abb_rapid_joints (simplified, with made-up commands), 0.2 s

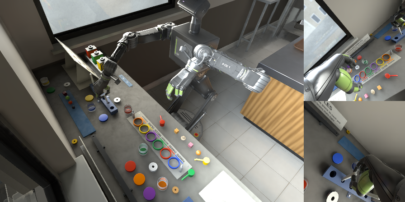R joints 92 8 -94 51 70 -71 41, 664 -68 124, -14 -14 -98, 99 5 -15, 0, tips 18 35 106, 18 56 109, 6 44 67, -10 40 60, -21 40 54. L joints 140 72 -106 113 93 -86 40, 425 331 347, -1 0 -100, -100 0 1, 58, tips 15 -11 124, 24 -83 125, 7 -83 125, -10 -40 66, -22 -39 60. Torso joints 456. Base. Camera 872 785 962, -38 -57 -73, -83 55 1
T_ROB_R: MoveAbsJ [91.8,8.5,-94.1,50.9,69.7,-70.7,40.9], v10, fine, tool0;
T_ROB_R: g_MoveTo 0.3;
T_ROB_R: Set_thumb [17.6,34.6,106.3];
T_ROB_R: Set_index [18.4,56.2,108.7];
T_ROB_R: Set_middle [6.5,43.6,67.4];
T_ROB_R: Set_ring [-9.6,39.9,59.9];
T_ROB_R: Set_little [-20.7,40.3,54.2];
T_ROB_L: MoveAbsJ [140.3,72.2,-105.6,113.1,92.8,-86.2,40.1], v10, fine, tool0;
T_ROB_L: g_MoveTo 57.6;
T_ROB_L: Set_thumb [14.7,-10.6,124.3];
T_ROB_L: Set_index [24.1,-83.2,125.2];
T_ROB_L: Set_middle [6.7,-83.1,125.3];
T_ROB_L: Set_ring [-9.7,-40.1,65.8];
T_ROB_L: Set_little [-21.6,-38.8,59.6];
Set_torso [456.0];
Set_base [0.0,0.0,0.0];

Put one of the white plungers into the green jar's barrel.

T_ROB_R: MoveAbsJ [91.1,16.5,-93.1,62.9,67.2,-66.7,47.4], v300, fine, tool0;
T_ROB_R: g_MoveTo 0.4;
T_ROB_R: Set_thumb [20.6,56.1,92.6];
T_ROB_R: Set_index [23.5,35.1,92.9];
T_ROB_R: Set_middle [6.5,43.5,64.9];
T_ROB_R: Set_ring [-9.6,40.9,57.3];
T_ROB_R: Set_little [-20.4,40.3,53.2];
T_ROB_L: g_MoveTo 57.8;
T_ROB_L: Set_thumb [14.8,-11.2,124.5];
T_ROB_L: Set_index [24.1,-83.4,125.2];
T_ROB_L: Set_middle [6.6,-82.5,125.3];
T_ROB_L: Set_ring [-9.8,-40.0,65.8];
T_ROB_L: Set_little [-21.4,-38.8,59.6];
Set_base [0.2,-0.1,0.0];
